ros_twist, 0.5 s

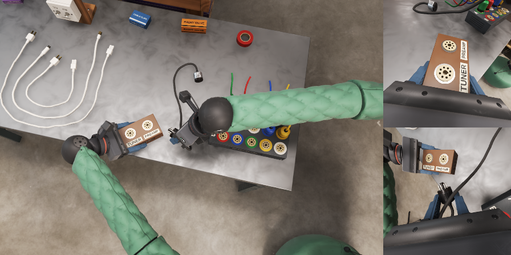R 910 281 137, 23 41 -88, 29 -90 -34, 32. L 1015 386 20, -8 -81 -59, -100 10 0, 75. Camera 717 365 967, 23 -15 -96, -54 -84 1

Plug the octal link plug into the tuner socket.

right_twist: {linear: {x: 0.000, y: 0.000, z: 0.000}, angular: {x: 0.00, y: 0.00, z: 0.00}}
right_gripper: {position: 0.022}
left_twist: {linear: {x: -0.002, y: -0.001, z: 0.004}, angular: {x: 0.00, y: 0.00, z: 0.00}}
left_gripper: {position: 0.065}
